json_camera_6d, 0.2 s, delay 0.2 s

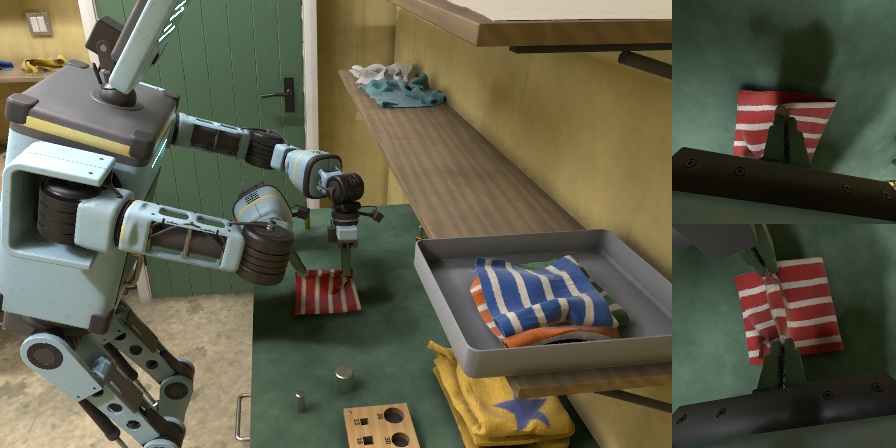R -87 113 1342, 47 82 34, 10 33 -94, 4. L 25 115 1356, 2 97 24, 10 24 -97, 3. Base. Camera 1600, 0 -88 -47
{"right": {"position": [-0.087, 0.113, 1.342], "rotation": [0.878, -0.472, -0.076, 0.098, 0.334, -0.938], "gripper": 0.004}, "left": {"position": [0.025, 0.115, 1.356], "rotation": [0.995, -0.038, 0.089, 0.096, 0.239, -0.966], "gripper": 0.003}, "base": [0.000, 0.000, 0.000]}

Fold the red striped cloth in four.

{"right": {"position": [-0.088, 0.124, 1.359], "rotation": [0.884, -0.464, -0.056, 0.100, 0.305, -0.947], "gripper": 0.004}, "left": {"position": [0.024, 0.130, 1.375], "rotation": [0.996, -0.037, 0.086, 0.092, 0.185, -0.978], "gripper": 0.005}, "base": [0.000, 0.000, 0.000]}
